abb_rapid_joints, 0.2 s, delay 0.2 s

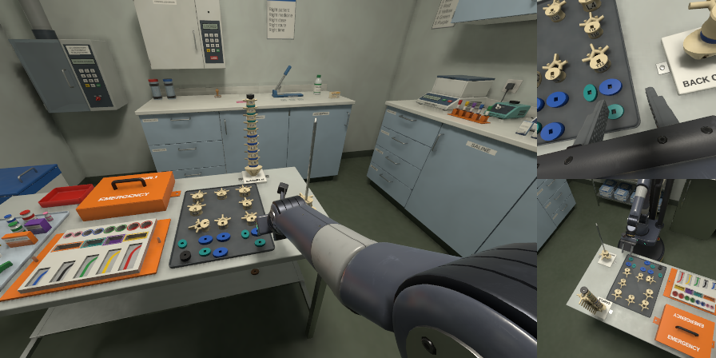R joints -4 1 112 -3 27 4, 474 27 80, 64 2 -77, 4 -100 0, 53. Torso joints 232. Base. Head -12 32. Camera 27 134 540, 83 -18 -53, -21 -98 0
MoveAbsJ [-4.5,0.9,112.3,-3.2,27.1,4.2], vmax, fine, tool0;
g_MoveTo 53.0;
Set_torso [232.2];
Set_base [0.0,0.0,0.0];
Set_head [-12.4,32.0];

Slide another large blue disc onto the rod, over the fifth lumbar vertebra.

MoveAbsJ [-24.2,5.1,112.2,-28.4,27.5,41.2], vmax, fine, tool0;
